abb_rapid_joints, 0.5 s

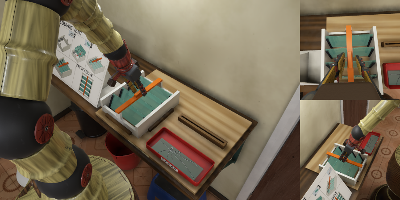R joints -42 -9 48 104 -28 22 56, 441 302 129, 34 7 -94, 19 -98 0, 37. Torso joints 255. Camera 47 -355 851, 39 58 -72, 81 -59 -3
MoveAbsJ [-41.7,-9.0,47.7,104.0,-28.1,21.9,55.7], vmax, fine, tool0;
g_MoveTo 37.2;
Set_torso [254.7];

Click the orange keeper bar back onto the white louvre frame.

MoveAbsJ [-43.7,-15.8,41.0,108.9,-21.5,30.4,50.1], vmax, fine, tool0;
g_MoveTo 79.5;
